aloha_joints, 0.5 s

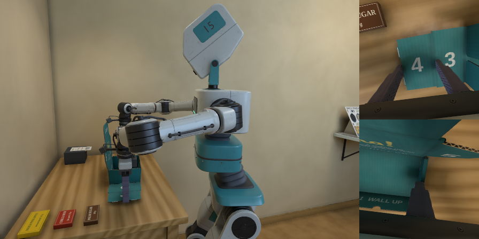R joints 80 36 -81 89 -98 93 -142, 511 -182 87, 1 0 -100, 24 -97 0, 0. L joints 84 38 -99 107 82 -75 84, 428 130 23, 2 -8 -100, 24 -97 8, 77. Torso joints 348. Base. Camera 211 947 468, 0 -99 -16, -100 -1 2
[1.457, 0.668, -1.727, 1.862, 1.429, -1.304, 1.460, 0.60, 1.401, 0.625, -1.411, 1.546, -1.716, 1.621, -2.475, 0.00, 0.348, 0.000, 0.000, 0.000]

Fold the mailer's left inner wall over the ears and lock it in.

[1.539, 0.689, -1.664, 1.900, 1.526, -1.321, 1.460, 0.60, 1.389, 0.617, -1.420, 1.536, -1.724, 1.610, -2.474, 0.00, 0.347, 0.000, 0.000, 0.001]
